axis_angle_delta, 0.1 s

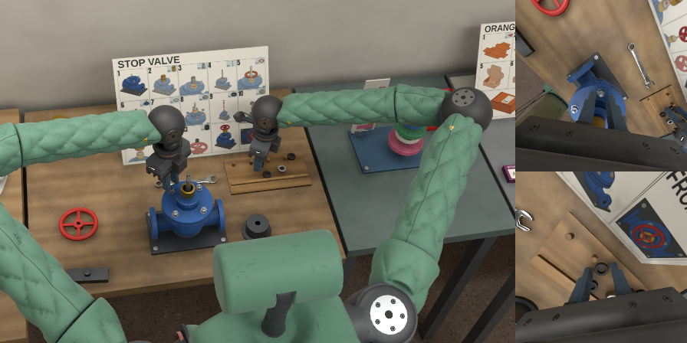R 736 -229 803, 0 1 -100, 80 -60 0, 33. L 618 55 946, -6 -4 -100, 60 -80 0, 20. Base. Camera -459 309 2437, 56 -25 -79, -29 -95 10

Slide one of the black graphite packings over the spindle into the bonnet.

right position: 0.0 0.0 0.0; gripper: 1.5
left position: 0.0 0.0 0.0
base: 0.0 0.0 0.0
